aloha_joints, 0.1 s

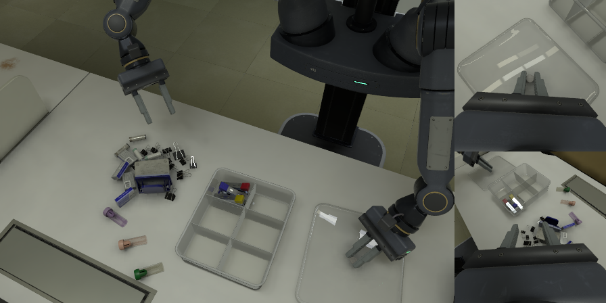R joints 45 39 19 82 25 52 74, 558 -351 940, 43 61 -67, 82 -57 0, 50. L joints -12 70 -40 82 97 40 56, 640 182 774, 49 -40 -78, -63 -77 0, 16. Torso joints 522. Camera 1055 98 1631, -53 -29 -80, -43 90 -4
[-0.201, 1.225, -0.703, 1.438, 1.697, 0.703, 0.983, 0.14, 0.787, 0.678, 0.325, 1.430, 0.444, 0.899, 1.292, 0.45, 0.522]

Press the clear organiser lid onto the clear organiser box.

[-0.218, 1.199, -0.712, 1.453, 1.672, 0.703, 1.006, 0.00, 0.788, 0.677, 0.325, 1.431, 0.444, 0.899, 1.292, 0.45, 0.522]
